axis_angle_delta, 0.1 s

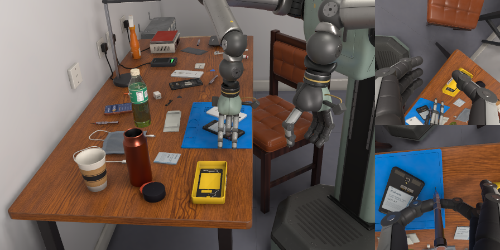R 486 -66 58, 5 -4 -100, 54 84 -1, 5, tips 0 -13 129, 23 81 144, 0 10 131, -23 81 144. L 472 292 216, 18 0 -98, 98 -1 18, 52, tips 0 36 145, 23 -34 146, 0 -34 146, -23 -34 146. Base. Camera 1056 971 770, -33 -80 -49, -90 42 -8

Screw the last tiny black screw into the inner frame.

right position: 0.1 0.1 -0.2; gripper: 0.0; thumb: 0.0 2.1 -1.7; index: 0.0 0.1 -0.1; middle: 0.0 -3.3 -3.2; ring: 0.0 0.1 0.0
left position: 0.0 0.0 0.0; gripper: 5.2; thumb: 0.0 0.0 0.0; index: 0.0 0.0 0.0; middle: 0.0 0.0 0.0; ring: 0.0 0.0 0.0
base: 0.0 0.0 0.0
